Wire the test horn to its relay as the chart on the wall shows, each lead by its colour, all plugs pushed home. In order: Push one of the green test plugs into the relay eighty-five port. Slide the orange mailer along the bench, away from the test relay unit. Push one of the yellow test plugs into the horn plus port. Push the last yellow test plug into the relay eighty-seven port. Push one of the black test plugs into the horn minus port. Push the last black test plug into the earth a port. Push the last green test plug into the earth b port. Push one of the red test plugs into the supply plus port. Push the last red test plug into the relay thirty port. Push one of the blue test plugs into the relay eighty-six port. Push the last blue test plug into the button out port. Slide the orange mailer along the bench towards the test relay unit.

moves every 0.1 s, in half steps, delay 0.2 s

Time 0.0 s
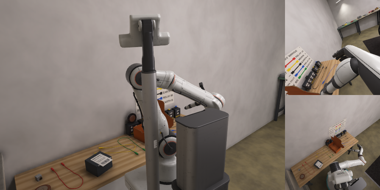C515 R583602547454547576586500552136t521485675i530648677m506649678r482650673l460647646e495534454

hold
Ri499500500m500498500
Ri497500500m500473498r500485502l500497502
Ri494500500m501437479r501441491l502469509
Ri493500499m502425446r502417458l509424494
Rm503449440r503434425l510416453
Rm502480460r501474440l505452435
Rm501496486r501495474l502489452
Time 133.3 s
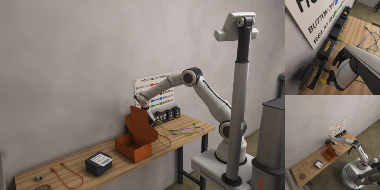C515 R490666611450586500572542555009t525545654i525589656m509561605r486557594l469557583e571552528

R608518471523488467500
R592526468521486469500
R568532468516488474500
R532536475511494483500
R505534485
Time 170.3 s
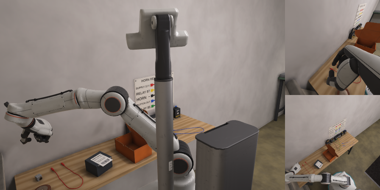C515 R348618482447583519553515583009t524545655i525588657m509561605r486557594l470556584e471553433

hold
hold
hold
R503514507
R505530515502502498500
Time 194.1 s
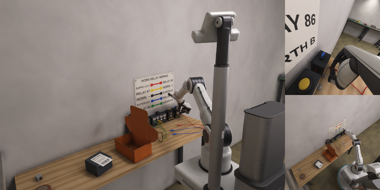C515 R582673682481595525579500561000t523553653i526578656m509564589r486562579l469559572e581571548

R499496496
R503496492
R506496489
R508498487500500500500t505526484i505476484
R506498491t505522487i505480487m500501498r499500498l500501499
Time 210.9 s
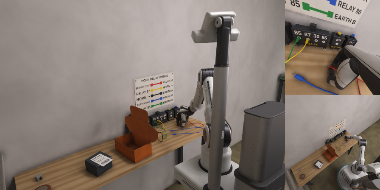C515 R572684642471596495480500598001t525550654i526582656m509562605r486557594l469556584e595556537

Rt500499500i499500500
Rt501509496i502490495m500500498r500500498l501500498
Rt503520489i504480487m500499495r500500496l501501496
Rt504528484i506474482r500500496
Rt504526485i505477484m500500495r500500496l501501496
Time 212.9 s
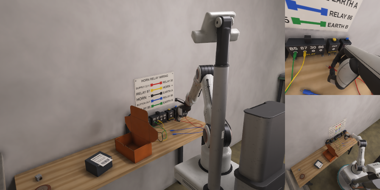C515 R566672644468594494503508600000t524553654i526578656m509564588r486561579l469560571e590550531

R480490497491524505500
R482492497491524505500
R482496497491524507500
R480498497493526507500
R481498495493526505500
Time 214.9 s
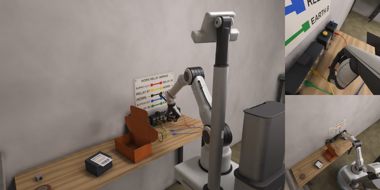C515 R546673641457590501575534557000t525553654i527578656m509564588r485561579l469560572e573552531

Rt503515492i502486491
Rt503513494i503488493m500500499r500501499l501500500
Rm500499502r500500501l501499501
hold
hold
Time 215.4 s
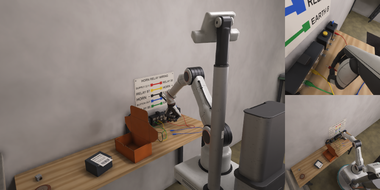C515 R546673641458591501575534557000t525553654i527578656m509565586r486562577l468561570e573552531

hold
Rm500500501r499499501l501500501
hold
R500498500
hold
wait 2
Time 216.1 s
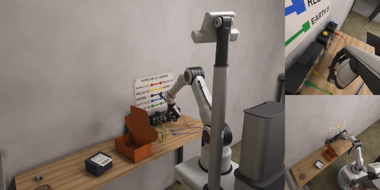C515 R546673641458591501575534557000t526553654i528578657m509564589r485561579l469560571e573552531

R492500511498502498500
R482502521496504497500
R480502525496504497500t502514492i501486491
R484498522497502495500t503517491i502483490
R485496518498502498500t503520489i502481488
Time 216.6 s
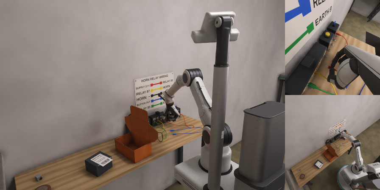C515 R543674645459591500577535554000t526553654i528578657m509564589r485561579l469560572e572555534

R488500512t504523487i505479486
R495500505t504526485i505476484
Rt503522487i504479486m500500499r500501499
Rt503518490i503483490m500501497r500502497l500501499
Rt502514492i502487492m500501498r500501498
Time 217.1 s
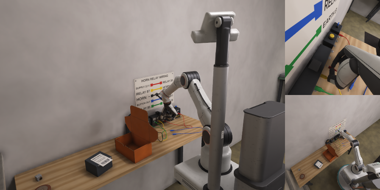C515 R540674648460592499578534553000t525553654i527578656m509564589r485561579l469560572e569559538

Rt502513494i500488493r500500499
Rm500499502r500499501l501499501
hold
hold
hold
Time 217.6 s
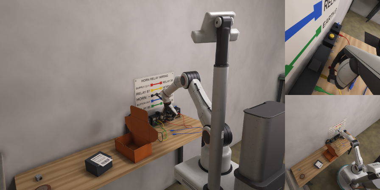C515 R540674648460592500578534553000t525553654i526578656m509564587r486562578l468560571e569559537

hold
R502496500
R502496500500498500500
R498496502
R495498505
R495498505
R495498505
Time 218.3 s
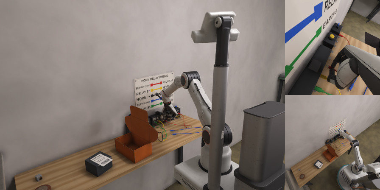C515 R540673649460592499577534554000t525553654i526578656m509564588r486561579l468560571e569560538

R495496505500500500500
R495496507t503516491i503485491m500500501l501500501
hold
hold
R500498500t504519489i504483489
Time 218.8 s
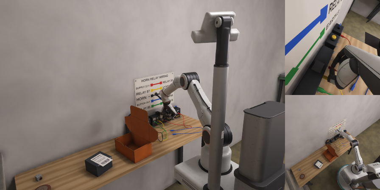C515 R539673650460592499577534554000t525553654i526578656m509564588r486561579l468560571e569561539

Rt504522487i504480487
Rt504525485i505477485
Rt505528483i506475483
Rt505529482i506474481
R500496502
R497498504
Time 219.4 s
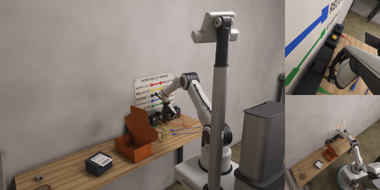C515 R539673651460592499577534554000t525553654i526577656m509564589r486561579l469560572e568561539

R497498506
R497496508
R495496507
R494496509
R494496511
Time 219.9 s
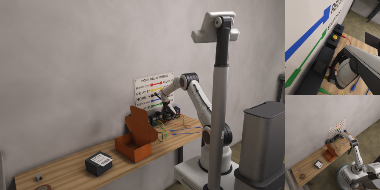C515 R538674651460592499577534554000t525553654i526577656m509564589r486561579l469560572e568562540

R492496509
R494494509
R492494509
hold
Rt505528483i506473481
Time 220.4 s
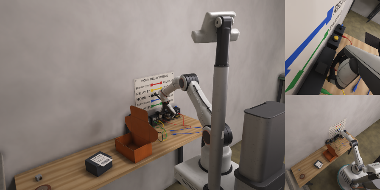C515 R537674652460592499577534553000t524553654i526578656m509564589r486561579l469560572e568564541

hold
hold
R494492511
hold
R492492511
R492492511
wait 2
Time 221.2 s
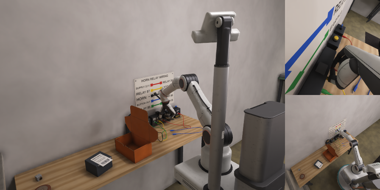C515 R537674653460592499577534553000t523553654i526578657m509564589r486561579l469560572e568564541

R497492508
R501492504
R502494502
R502494500
R502494500
hold
R502494500
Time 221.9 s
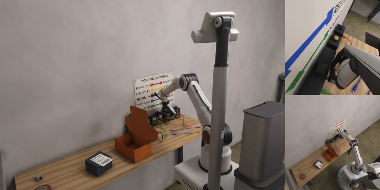C515 R537674653460592499577534554000t523553654i526578657m509564589r486561579l469560572e568563541

hold
Rt504522488i504479486
Rt501508496i501492496
Rt500499500i500501500l500500501
Rt500499500l500500501
Rt500498500i500502500l501500500
Rt500498500i499502500l501500500
Rt500494500i499507500m500499502r500499502l501499501
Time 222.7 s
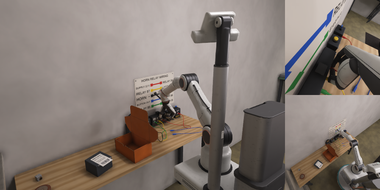C515 R538673653460592499577534554000t523552654i526579657m509564589r486561579l468560572e568563540

Rt501493500i499508500m500499508l501497506
Rt501496500m500497510r500497508l501498504
Rm500498510r500498505l501498507
Rt501500500m500500508r500498509l501500505
Rm500500503r500499507l500500504
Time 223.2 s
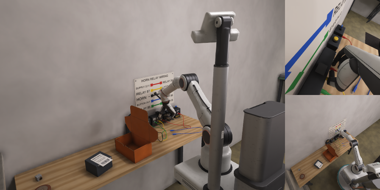C515 R538673653460592499577534554008t523545654i525588657m509561598r486559585l469557577e568563540

Rm500501503r500499506l500500502
R505492497l501500502
R507486497l501500502
R511480496l501499501
R513476492l500499501
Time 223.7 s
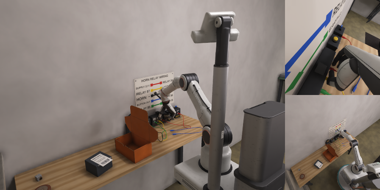C515 R538672653460592499577534554009t524545654i525588657m509562605r486557594l469557583e568563540

R523464485505498497500
R529458472510496491500
R526468454518490487500l501500501
R521486437525482482500
R520496426525476482500i500500499
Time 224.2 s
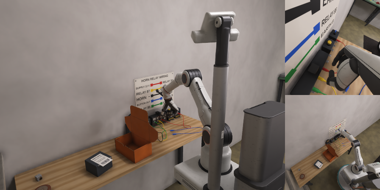C515 R544664649464593503577528557009t524545654i525588657m509562605r486557594l469556584e571556534

R523498421523472484500
R526504419517470485500
R528508417510466486500
R528514417507464485500
R530518418503464484500
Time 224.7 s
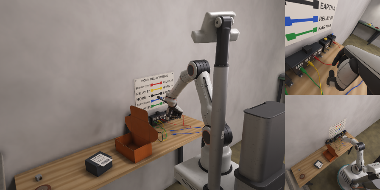C515 R551664629476596516562502579009t524545654i525588656m509562605r486557594l470556585e575540514

R532518418498462486500
R533520420494460489500
R526528431491466492500
R517536448491474494500
R507536471493484495500
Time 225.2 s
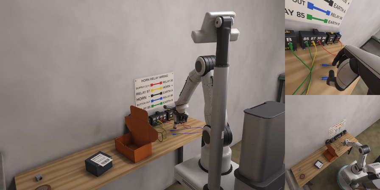C515 R559669606484598509530496595009t524545654i525588656m509562605r486557594l470556585e581533500

R500530488494494497500
R496518497
hold
hold
hold
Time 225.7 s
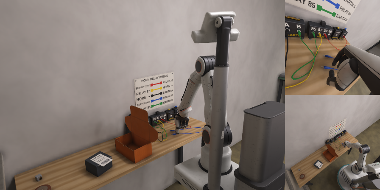C515 R560677601487599503520500598009t524545654i525588656m509562605r486557594l470556585e582534502

R496504501
R491510505
R489514504
R489512504
R487510504502502500500
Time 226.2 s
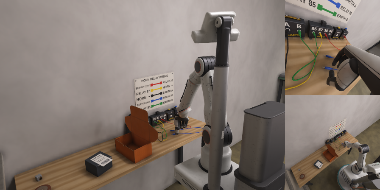C515 R559678601487599503520500598009t524545654i525588656m509562605r486557594l470556585e581534503

R489512504
R493512503
R498512502500500502500
R500512498
R502508498
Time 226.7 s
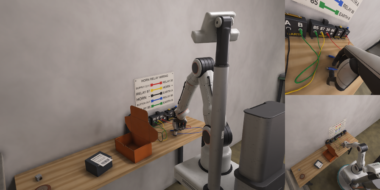C515 R556682603486599503521500598009t524545654i525588656m509562605r486557594l470556585e579536508

R500504498
R500502500
hold
hold
Rt500503500i500498500
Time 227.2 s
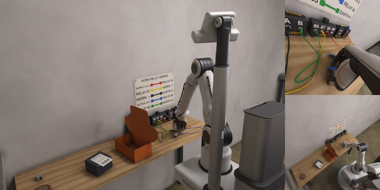C515 R556684603486599503521500598009t524545654i525588656m509562605r486557594l470556585e579537510

Rt500505500i500496500
Ri500495500
Rt500503500i501495500
Rt500502500i501495500
Rt500502500i501495500
Rt500499500i499500500
Rt501509495i501491495m500500498r500500498l500500498
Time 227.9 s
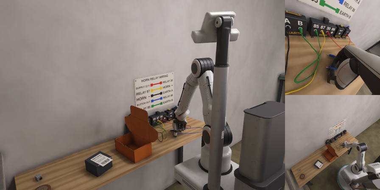C515 R556684603486599503521500598000t524550654i526582656m509562605r486557594l470556585e579537510

Rt503521489i504481488m500499495r500500496l500500496
Rt504528484i506474483r500500496l501500496
Rt503526485m500500495r500500496l501501496
Rt503527485i506474483m500500495r500500496l501501496
Rm500500496r500501496
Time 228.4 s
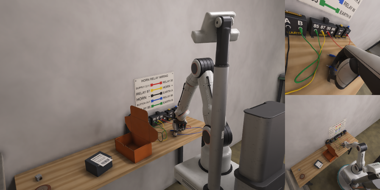C515 R556684603486599503521500598000t526554653i526579655m509561601r486557590l470556581e579537510

Ri506473482m500500496r500501496l500501497
Rm500500496r500501496l500501497
Rm500500496r500501496l500501497
Rm500501497r499501497l500501497
R500496498
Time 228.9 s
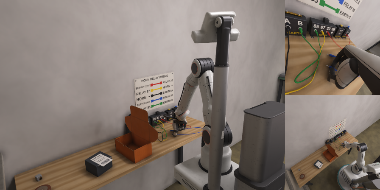C515 R556684603486599503521500598000t525555653i526579656m509561594r486557584l470558576e579537510

R500490498i506473481m500502498r499502498l500501498
R500478500
R500462502504502501500
R500454514506510503500r500502499
R499456532509524506500
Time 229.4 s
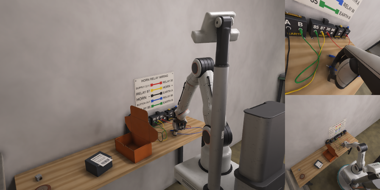C515 R556682603486599503521500598000t525555653i526579656m509564590r486559580l469559572e579536508

R498462548509534508500
R499470553505536509500
R503478553498534510500
R504482551496530510500
R506484550494528511500
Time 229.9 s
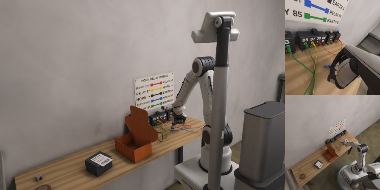C515 R555671613482597513543496590000t525555653i526579656m509564589r486561579l469559572e579535505

R508488548492528511500
R508494548490528511500
R508498548486526510500
R511504546482522511500
R513506545480520513500
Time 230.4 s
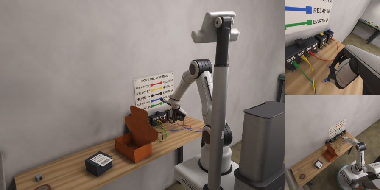C515 R556668627475596512566508575000t525555653i526579656m509564589r486561579l469559572e577540514

R511510542480516513500
R505512543480510513500
R497514540486506512500
R489516533493502507500
R489512520
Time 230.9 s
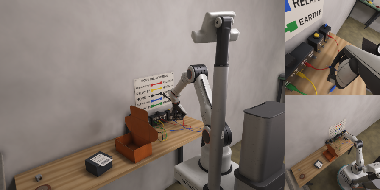C515 R558671639465594498575529559000t525555653i526579656m509564589r486561579l469559572e577549529

hold
R500498500
Rt502526485i506472480
hold
hold
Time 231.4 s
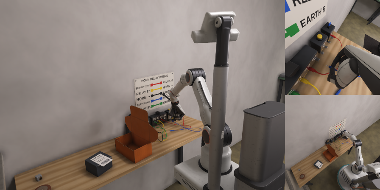C515 R556673644462592495575534557000t525555653i526579656m509564589r486561579l469559572e576555535

hold
hold
hold
R490498511500502502500
R480498523502504502500
R475500526502504500500
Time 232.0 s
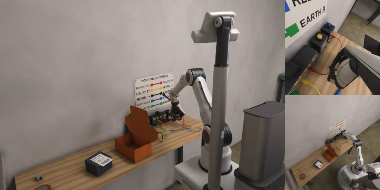C515 R556673644462592496575533557000t525555653i526579656m509564589r486561579l469559572e576554535

R478500525502504500500
R480500523502504500500
R484498522
R487498516
R490498513
